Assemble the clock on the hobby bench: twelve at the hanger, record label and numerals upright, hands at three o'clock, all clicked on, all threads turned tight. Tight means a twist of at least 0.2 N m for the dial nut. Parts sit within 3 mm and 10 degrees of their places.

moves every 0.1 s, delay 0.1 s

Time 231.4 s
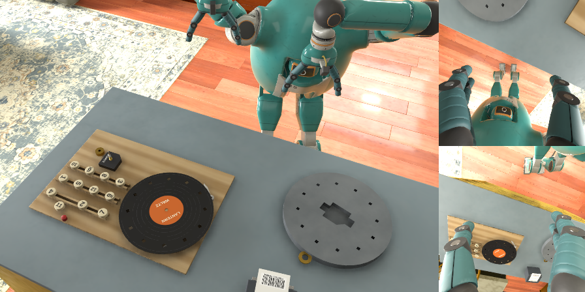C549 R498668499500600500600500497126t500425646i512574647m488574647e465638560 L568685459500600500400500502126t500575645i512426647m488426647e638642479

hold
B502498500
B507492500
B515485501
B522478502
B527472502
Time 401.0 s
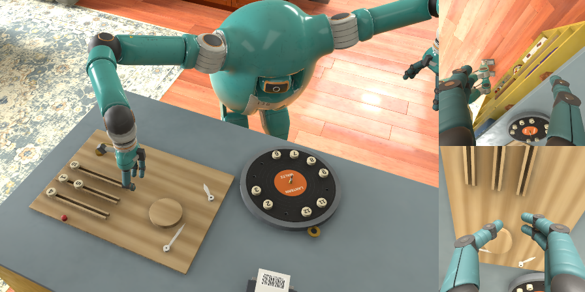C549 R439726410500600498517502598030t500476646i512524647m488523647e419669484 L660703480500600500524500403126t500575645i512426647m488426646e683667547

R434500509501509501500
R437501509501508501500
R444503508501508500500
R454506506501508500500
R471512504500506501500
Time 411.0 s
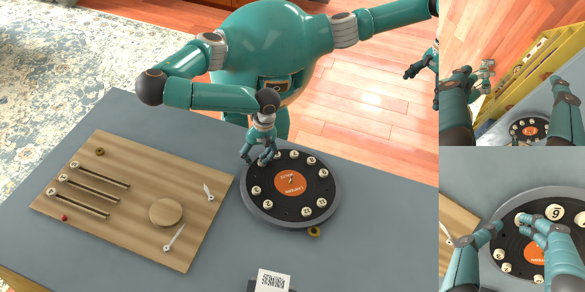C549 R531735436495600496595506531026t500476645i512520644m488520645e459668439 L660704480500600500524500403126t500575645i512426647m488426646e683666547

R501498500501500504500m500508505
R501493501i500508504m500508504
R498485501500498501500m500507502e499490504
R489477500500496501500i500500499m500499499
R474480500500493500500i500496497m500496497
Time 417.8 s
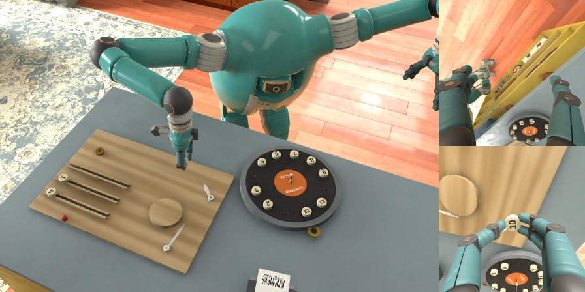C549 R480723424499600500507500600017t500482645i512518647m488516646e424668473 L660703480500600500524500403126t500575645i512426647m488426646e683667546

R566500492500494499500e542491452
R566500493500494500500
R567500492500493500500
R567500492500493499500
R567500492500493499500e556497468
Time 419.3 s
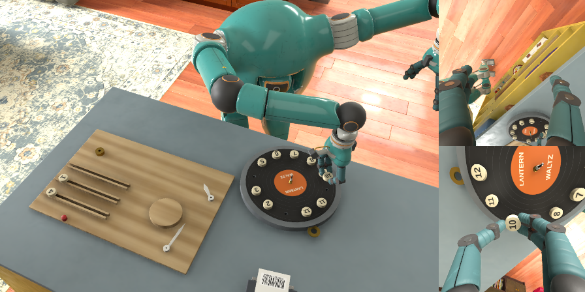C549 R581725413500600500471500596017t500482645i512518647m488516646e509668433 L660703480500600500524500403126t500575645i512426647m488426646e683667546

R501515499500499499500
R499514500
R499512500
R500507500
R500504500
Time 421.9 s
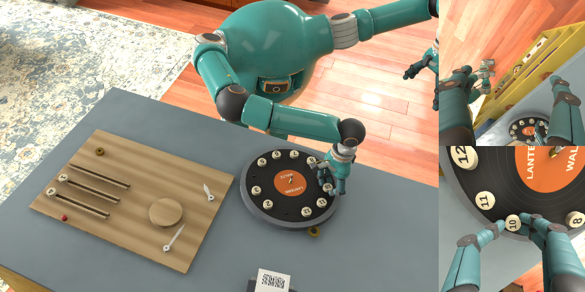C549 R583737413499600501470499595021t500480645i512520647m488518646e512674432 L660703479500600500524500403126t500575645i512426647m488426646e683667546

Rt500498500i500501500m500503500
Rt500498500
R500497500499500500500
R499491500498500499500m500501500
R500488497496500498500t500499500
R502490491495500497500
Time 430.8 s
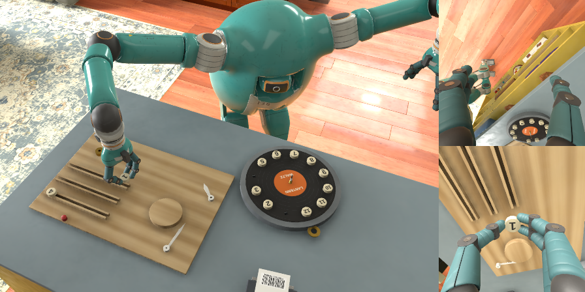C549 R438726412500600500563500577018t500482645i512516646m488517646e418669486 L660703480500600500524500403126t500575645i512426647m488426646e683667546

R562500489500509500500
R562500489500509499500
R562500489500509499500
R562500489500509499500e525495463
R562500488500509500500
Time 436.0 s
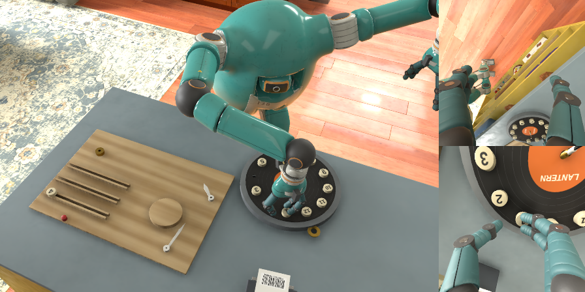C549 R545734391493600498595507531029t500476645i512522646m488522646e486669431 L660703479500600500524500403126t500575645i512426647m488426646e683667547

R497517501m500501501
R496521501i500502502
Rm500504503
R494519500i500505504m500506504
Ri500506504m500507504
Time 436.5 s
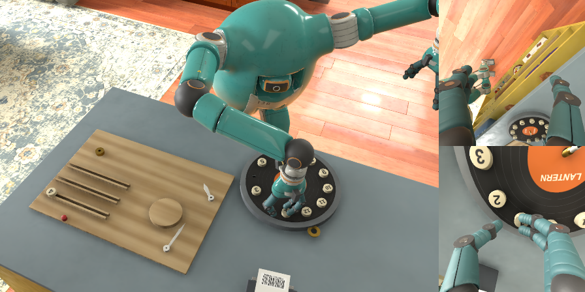C549 R546735391495600496595506531025t500476645i512519644m488518644e485670431 L660703480500600500524500403126t500575645i512426647m488426646e683666547

Ri500507505m500508504
R494517500i500508505m500509505
R497509500i500509505m500510505
R500501500i500509505m500510505
R502496501i500509504m500510504
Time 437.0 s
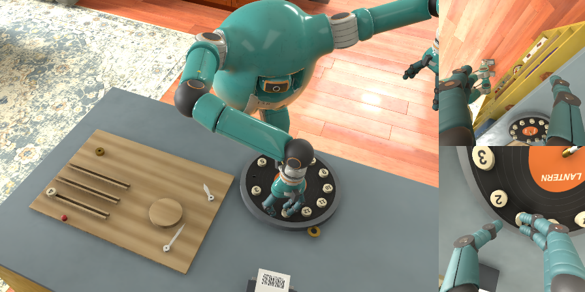C549 R545734391494600497595507531028t500476645i512521646m488521647e485670431 L660703480500600500524500403126t500575645i512426647m488426646e683667546

R502493501
R502493501m500506501
R501495500i500497498m500497498
Ri500494497m500494497
R500500500
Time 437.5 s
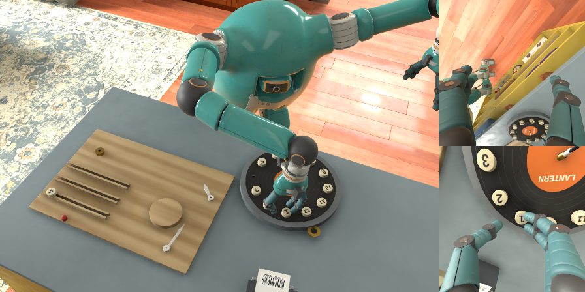C549 R546732391492600497595508531033t500476645i512525648m488526648e487669431 L660703480500600500524500403126t500575645i512426647m488426646e683667547

Rm500497499
hold
hold
B497496500
B491488499
B484480499
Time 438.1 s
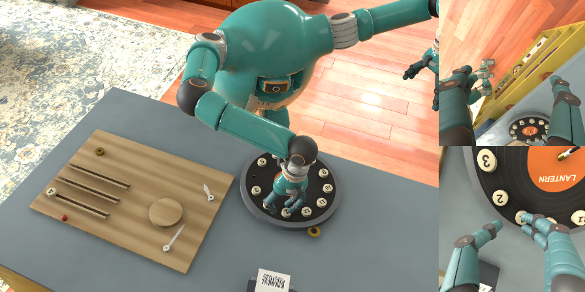C549 R545732391492600497595509531030t500476645i512523647m488523647e486668432 L659704480500600501524501403126t500575645i512426647m488426646e683667547

R496499501500500500500 B480474499
B477470499
B476469499
R501501500 B476470499
B479473499
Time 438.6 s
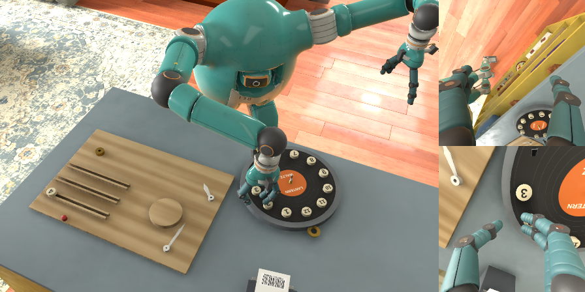C549 R526732399492600497595509531030t500476645i512523647m488523647e470668439 L641703487500600500523500403126t500575645i512426647m488426646e667667553

B484479499
B490487499
B496495500
hold
hold
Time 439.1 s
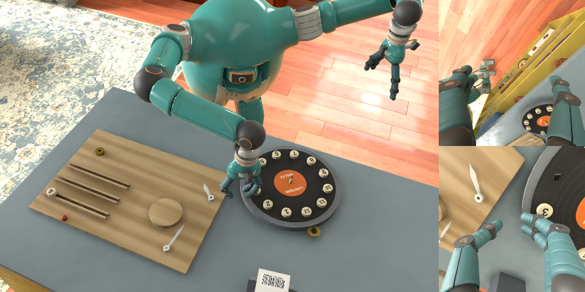C549 R517732403492600497595508531030t500476645i512523647m488523647e458669444 L632703491500600500523500403126t500575645i512426647m488426646e655667558

hold
hold
hold
hold
hold
R496494500500498500500
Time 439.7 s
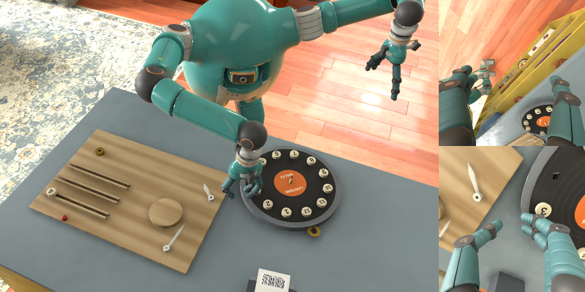C549 R517732403492600497595509531030t500476645i512523647m488523647e459669444 L632703491500600500523500403126t500575645i512426647m488426646e656667558

R489487501500496500500
R473482501500493499500
R457483502501491499500
R444489502501490499500
R437496503501489499500
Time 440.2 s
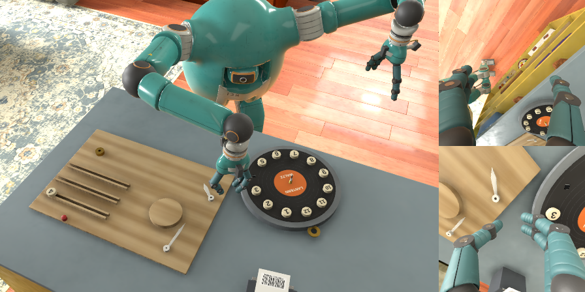C549 R507725404493600497592508540030t500476645i512523647m488523647e448666446 L632703491500600500523500403126t500575645i512426647m488426646e656667558

R434500503501489499500
R433500503501489499500
R433500503501489500500e454500529
R433501503501490500500
R434500503501490499500
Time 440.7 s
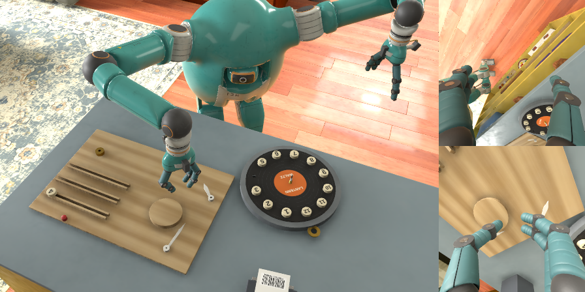C549 R471724405496600497582505558030t500476645i512523647m488523647e420666459 L632703491500600500523500403126t500575645i512426647m488426646e656667558

R434501503501489499500
R434500503500489500500
R433500503501489500500
R433500502501489500500
R434500502501489500500
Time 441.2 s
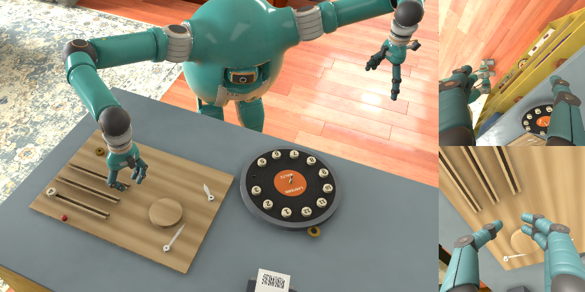C549 R436725407498600497569503572030t500476645i512523647m488523647e403669475 L632703491500600500523500403126t500575645i512426647m488426646e656667558

R434500503501489500500
R434500503501489500500
R434500503501489500500
R436501503501489500500
R443506502500489500500
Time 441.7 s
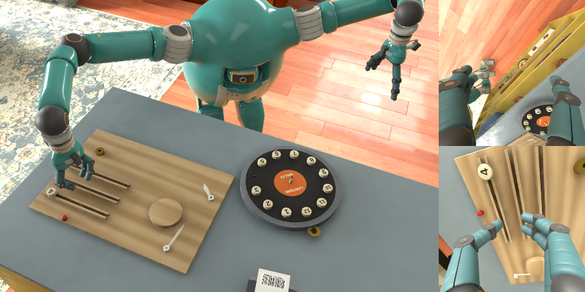C549 R400725408500600499553501585030t500476645i512523647m488523647e397670483 L632703491500600500523500403126t500575645i512426647m488426646e656667558

R454511502500489500500
R472517501500492500500
R487520500500496501500
R496517500500498501500
R499510500
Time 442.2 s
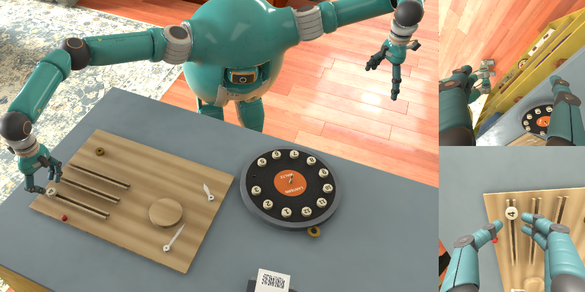C549 R380731409501600499540500592030t500476645i512523647m488523647e397672482 L632703491500600500523500403126t500575645i512426647m488426646e656667558

R500504500
hold
hold
R500505500
R499509499
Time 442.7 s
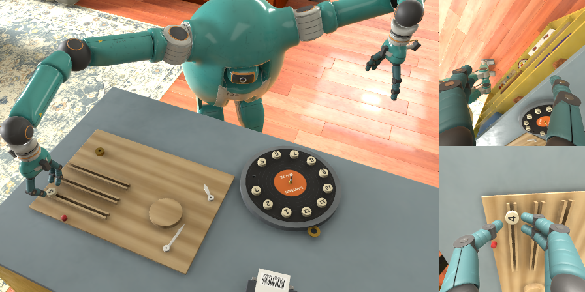C549 R379734409501600499539500592030t500476645i512523647m488523647e397673482 L632703491500600500523500403126t500575645i512426647m488426646e656667558

R499512499
R500512500
R500509501
R500505501
R500502500
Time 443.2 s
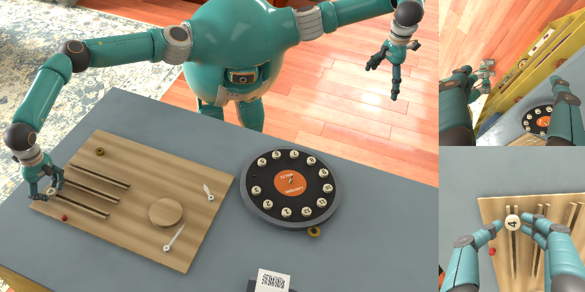C549 R379740409501600500539500592030t500476645i512523647m488523647e397674481 L632703491500600500523500403126t500575645i512426647m488426646e656667558

hold
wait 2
Rt500505500i500495500m500494500
hold
Rt500505500i500495500m500494500
Rt500505500i500495500m500495500
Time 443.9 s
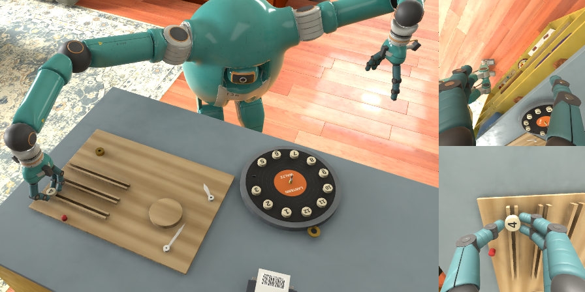C549 R379740409501600499539500592022t500480645i512519647m488519647e397674481 L632703491500600500523500403126t500575645i512426647m488426646e656667558

Rt500501499i500498499m500498499
Rt500505498i500496498m500495498
R500501500t500509496i500493497m500493497
Rt500511496i500492497m500492497
hold
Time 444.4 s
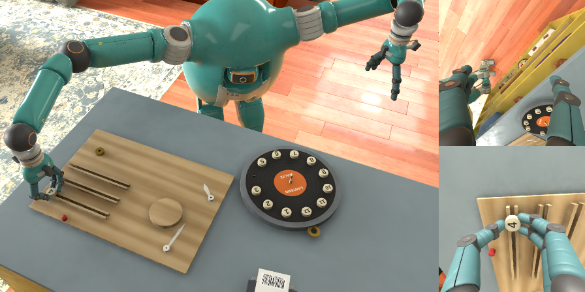C549 R379740409501600499539500592018t500481645i512518646m488516646e397674481 L632703491500600500523500403126t500575645i512426647m488426646e656667558

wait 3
R500497500
R500491500
R500481500
R501469500
R509469501500498500500
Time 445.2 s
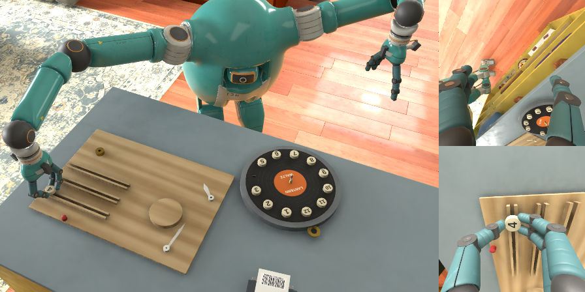C549 R379736409501600500539500592018t500482645i512518646m488516646e397673482 L632703491500600500523500403126t500575645i512426647m488426646e656667558

R522480502501495500500
R539491504501493500500
R554497505500492500500
R563500507500491499500
R566500507500492499500
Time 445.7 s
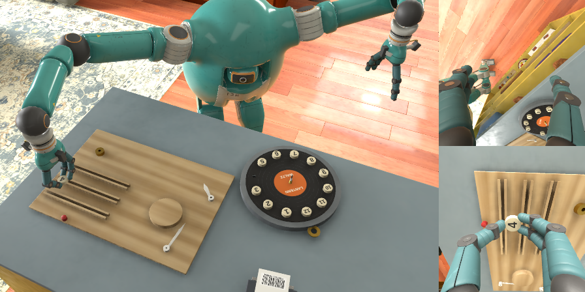C549 R395727410500600500530500595018t500482645i512518646m488516646e396671485 L632703491500600500523500403126t500575645i512426647m488426646e656667558

R567500507500492499500
R568500507500492500500
R568500507501492500500
R568500507501491499500e513499479
R568500507500491499500e517496476
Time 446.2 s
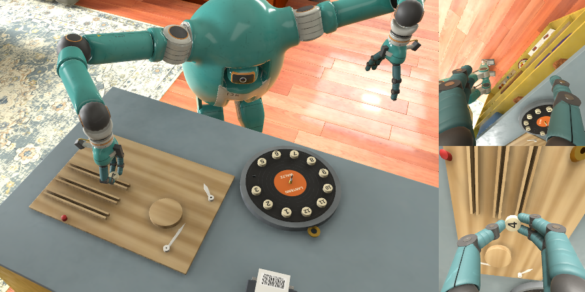C549 R430726415499600500515500599018t500482645i512518646m488516646e398670482 L632703491500600500523500403126t500575645i512426647m488426646e656667558

R568499507500492499500
R567500507501492499500
R567500507500492499500
R567500507500492500500
R567499507500492500500e539499467
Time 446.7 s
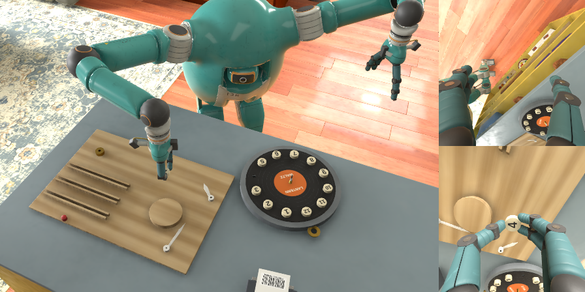C549 R467726418500600500499500600018t500482645i512518646m488516646e409670466 L632703491500600500523500403126t500575645i512426647m488426646e656667558

R568500507500492499500e542499469
R568500507500492499500e547498471
R567500506500492500500
R567500507500491500500
R563501507500491499500
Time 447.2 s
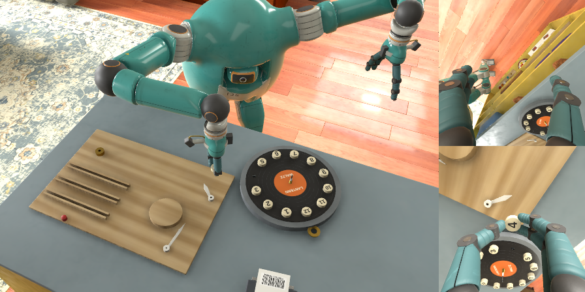C549 R503726422499600500484500599018t500482645i512518646m488516646e434669450 L632703491500600500523500403126t500575645i512426647m488426646e656666558

R555502506500492499500
R541505504500493499500
R524508503500495500500
R510510501
R503510500499499499500
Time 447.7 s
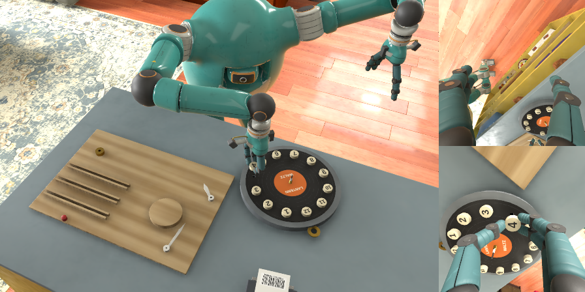C549 R529728425500600500471500596018t500482645i512518646m488516646e457672443 L632703491500600500523500403126t500575645i512426647m488426646e656666558

R500510500
R500509500
R500507500
R500505500
hold
